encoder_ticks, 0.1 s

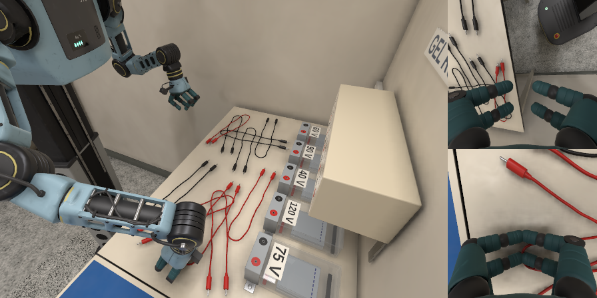R joints 23 42 -34 62 59 -86 -61, 403 -384 -2, -26 14 -96, 46 89 0, 0, tips 19 -4 107, 19 5 108, -19 5 108, -19 -5 108. L joints -14 25 -20 135 16 -98 4, 332 164 131, 22 -10 -97, -84 48 -24, 24, tips 19 20 109, 19 -20 109, -19 -20 109, -19 21 109. Torso joints 883. Base. Camera 551 -643 580, -7 78 -63, 100 7 -2
2314,2526,1666,2759,2722,1070,1352,0,19,-4,107,19,5,108,-19,5,108,-19,-5,108,1885,2328,1820,3588,2234,937,2088,24,19,20,109,19,-20,109,-19,-20,109,-19,21,109,883,0,0,2048

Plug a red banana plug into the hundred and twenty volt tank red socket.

2315,2524,1666,2755,2722,1070,1350,0,19,10,93,19,-18,82,-19,-16,83,-19,16,83,1886,2328,1820,3588,2234,936,2088,24,19,20,109,19,-20,109,-19,-20,109,-19,20,109,883,0,0,2048
